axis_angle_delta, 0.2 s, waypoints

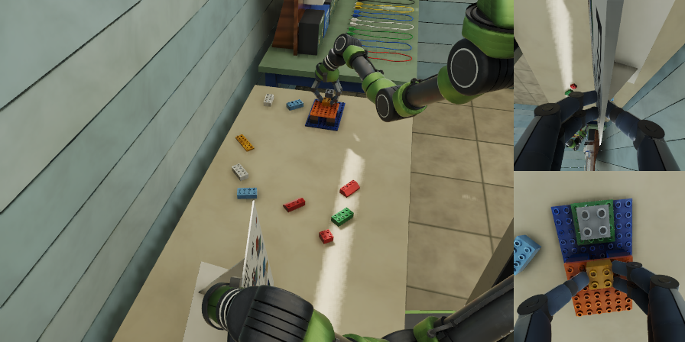R 317 -824 814, -5 1 -100, -95 30 5, 26, tips 0 -20 143, 12 22 146, -12 22 146. L 587 193 1068, -6 -57 -82, 99 -15 3, 0, tips 0 7 145, 12 -9 146, -12 -6 146. Base. Camera 532 580 1724, 4 -74 -67, -100 -1 -4

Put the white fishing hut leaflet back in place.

right position: 0.0 0.2 -0.1; rotation: 0.96 0.27 0.04 0.4; gripper: 1.3; thumb: 0.0 -0.1 0.0; index: 0.0 0.1 0.0; middle: 0.0 0.0 0.1
left position: -0.2 -1.1 0.1; rotation: 0.92 -0.38 0.00 0.1; thumb: 0.0 -1.6 -0.8; index: 0.0 1.6 -0.8; middle: 0.0 1.8 -1.0
base: 0.0 0.0 0.0
